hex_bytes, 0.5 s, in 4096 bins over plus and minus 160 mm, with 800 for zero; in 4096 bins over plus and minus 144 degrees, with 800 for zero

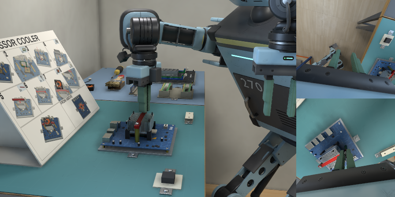R -9 274 863, 0 100 -1, 49 1 87, 8. L 261 200 619, 0 100 0, -99 0 16, 34. Base. Camera 348, 0 28 96, 100 -1 0

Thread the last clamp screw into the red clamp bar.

7FF8008008008039CEFFF800800800800800800B11800800800
